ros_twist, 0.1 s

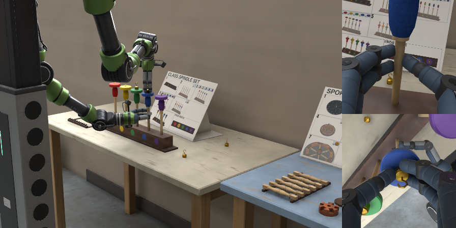R 586 55 260, -3 -2 -100, -74 -67 4, 7, tips 0 -12 144, 12 9 145, -12 14 147. L 578 52 145, 100 -1 0, -1 -100 0, 5, tips 0 11 144, 12 -11 146, -12 -11 147. Base. Camera -946 -1530 740, 70 66 -26, 68 -73 0

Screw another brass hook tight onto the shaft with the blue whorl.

right_twist: {linear: {x: 0.000, y: 0.000, z: 0.000}, angular: {x: 0.00, y: 0.00, z: 0.00}}
right_gripper: {position: 0.010}
right_thumb: {thumb_x: 0.000, thumb_y: -0.014, thumb_z: 0.003}
right_index: {index_x: 0.000, index_y: 0.021, index_z: 0.001}
right_middle: {middle_x: 0.000, middle_y: 0.013, middle_z: 0.002}
left_twist: {linear: {x: 0.000, y: 0.000, z: 0.000}, angular: {x: 0.00, y: 0.00, z: 0.00}}
left_gripper: {position: 0.000}
left_thumb: {thumb_x: 0.000, thumb_y: 0.000, thumb_z: 0.000}
left_index: {index_x: 0.000, index_y: 0.000, index_z: 0.000}
left_middle: {middle_x: 0.000, middle_y: 0.000, middle_z: 0.000}
cmd_vel: {linear: {x: 0.000, y: 0.000}, angular: {z: 0.00}}
